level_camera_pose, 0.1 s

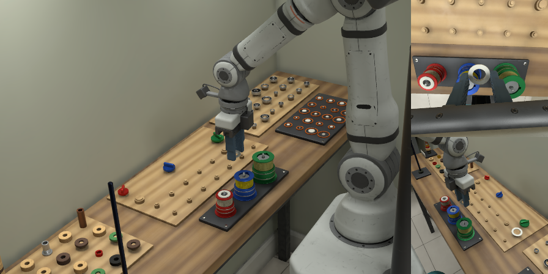R 14 882 1447, -1 100 1, 48 -1 88, 34. Camera 994, -3 50 87, 100 7 0
R503720612499600501548499588034

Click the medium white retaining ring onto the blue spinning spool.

R508721603499600501548500588030
